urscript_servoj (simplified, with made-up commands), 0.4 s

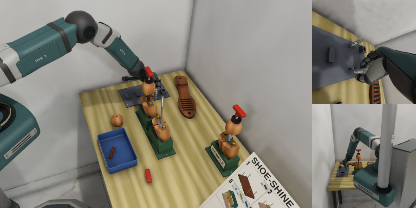R joints 16 74 72 -6 -27, 721 -195 807, 2 -29 -96, 100 9 0, 29, tips 15 25 124, 21 69 125, 4 69 126. Torso joints 743. Base. Camera -188 -633 1687, 65 31 -69, 46 -89 4
servoj([0.2840, 1.2943, 1.2520, -0.1063, -0.4725])
rq_move(177)
set_thumb([0.015, 0.025, 0.124])
set_index([0.021, 0.069, 0.125])
set_middle([0.004, 0.069, 0.126])
set_torso([0.743])
set_base([0.000, 0.000, 0.0000])

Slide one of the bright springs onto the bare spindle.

servoj([0.2860, 1.2975, 1.2425, -0.0999, -0.4740])
rq_move(175)
set_thumb([0.016, 0.024, 0.124])
set_middle([0.004, 0.070, 0.126])
